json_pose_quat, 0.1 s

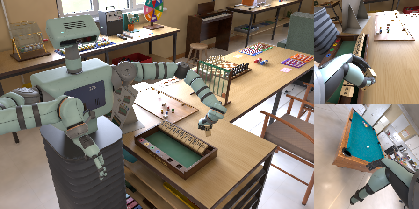R 434 -173 382, 0 0 -100, 100 0 0, 81, tips 13 -10 103, 20 89 104, 5 90 105. L 326 574 133, -1 57 -82, 81 49 32, 22, tips 12 -22 105, 19 -58 105, 5 -57 105. Base. Camera 1027 -456 973, -64 59 -50, 67 74 1
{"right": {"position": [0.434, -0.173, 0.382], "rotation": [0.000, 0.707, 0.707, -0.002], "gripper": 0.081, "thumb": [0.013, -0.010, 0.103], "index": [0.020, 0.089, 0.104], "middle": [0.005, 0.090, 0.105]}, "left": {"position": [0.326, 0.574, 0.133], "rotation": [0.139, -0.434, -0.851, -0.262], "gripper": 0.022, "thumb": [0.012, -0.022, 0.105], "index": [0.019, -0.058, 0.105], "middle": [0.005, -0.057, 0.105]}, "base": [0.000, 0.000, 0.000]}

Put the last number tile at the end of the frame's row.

{"right": {"position": [0.434, -0.174, 0.381], "rotation": [-0.001, 0.707, 0.707, -0.001]}, "left": {"position": [0.369, 0.527, 0.133], "rotation": [0.207, -0.575, -0.747, -0.261], "gripper": 0.008, "thumb": [0.013, -0.035, 0.101], "index": [0.020, -0.053, 0.104], "middle": [0.005, -0.050, 0.103]}}
